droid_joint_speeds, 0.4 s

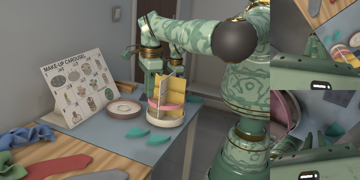R joints 53 33 -77 100 88 -104 -123, 402 -139 893, 0 0 -100, 65 -76 0, 18. L joints 108 87 -109 125 121 -104 -71, 330 399 1083, 0 -1 -100, 63 -78 0, 18. Torso joints 430. Base. Camera 33 1161 1440, 38 -84 -40, -90 -43 3

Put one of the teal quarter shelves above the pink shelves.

[-0.44, 0.57, -0.04, 0.48, -0.48, 0.41, -0.03, 0.83, 0.00, 0.00, 0.00, 0.00, 0.00, 0.00, 0.00, 0.84, 0.000, 0.000, 0.000, 0.000]
